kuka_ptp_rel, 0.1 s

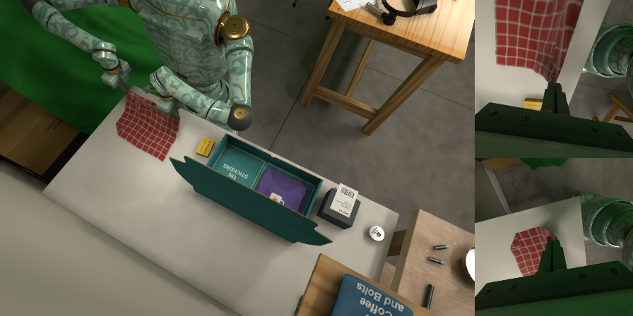R joints 112 41 -109 133 115 -90 28, 360 -149 902, -1 0 -100, -100 2 1, 2. L joints 86 34 -81 130 123 -122 45, 362 108 904, 0 0 -100, -100 0 0, 2. Torso joints 265. Base. Camera 792 599 1864, -36 -17 -92, -46 89 2

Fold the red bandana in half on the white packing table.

R: PTP_REL {A1 -0.96, A2 -0.07, A3 -0.19, A4 -0.89, A5 -0.99, A6 0.24, A7 -0.69}
R: GRIP(0.0)
L: PTP_REL {A1 -1.02, A2 -0.06, A3 0.05, A4 -0.88, A5 -1.18, A6 0.10, A7 -1.02}
L: GRIP(0.0)
